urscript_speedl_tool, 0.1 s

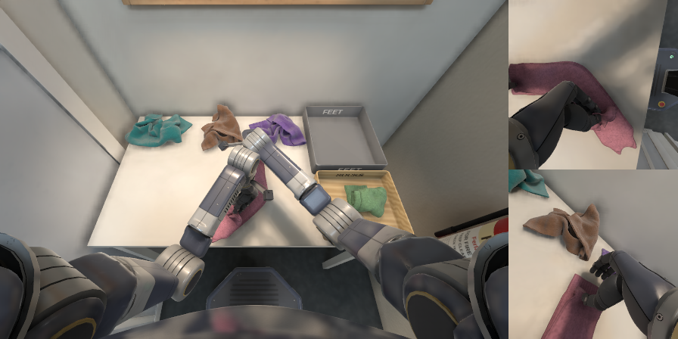R -23 665 506, -1 100 7, -13 -7 99, 45, tips 15 16 124, 21 77 125, 4 77 125, -12 77 121, -28 79 109. L -56 677 258, -49 75 -44, -56 -67 -50, 0, tips 15 -36 125, 22 -49 125, 4 -48 125, -13 -47 122, -28 -49 109. Base. Head 0 58. Camera 1508, 0 85 53, 100 0 0

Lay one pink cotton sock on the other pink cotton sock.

speedl(in_tool([-0.001, 0.001, -0.006, 0.00, 0.00, 0.00]), a=5) # right
rq_move(134) # right
set_thumb([0.000, 0.000, 0.000]) # right
set_index([0.000, 0.000, 0.000]) # right
set_middle([0.000, 0.000, 0.000]) # right
set_ring([0.000, 0.000, 0.000]) # right
set_little([0.000, 0.000, 0.000]) # right
speedl(in_tool([0.004, -0.007, 0.004, -0.02, 0.02, 0.01]), a=5) # left
rq_move(255) # left
set_thumb([0.000, 0.000, 0.000]) # left
set_index([0.000, 0.000, 0.000]) # left
set_middle([0.000, 0.000, 0.000]) # left
set_ring([0.000, 0.000, 0.000]) # left
set_little([0.000, 0.000, 0.000]) # left
set_base([0.000, 0.000, 0.00])
set_head([0.00, 0.00])
